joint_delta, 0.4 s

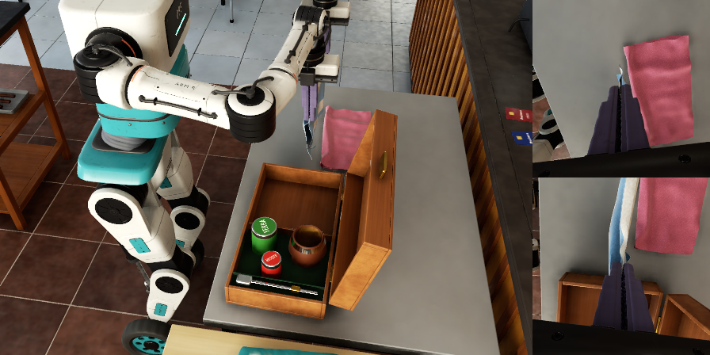R joints 88 19 -83 95 86 -92 -8, 454 -18 180, 6 8 -100, 99 -10 5, 2. L joints 85 49 -79 101 -91 94 135, 480 229 181, 5 -6 -100, 99 -10 5, 2. Torso joints 387. Base. Camera 451 -1074 973, -7 72 -69, 99 10 0

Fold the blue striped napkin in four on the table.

R500499499501499498503501 L499503499501499501499502 B500500500
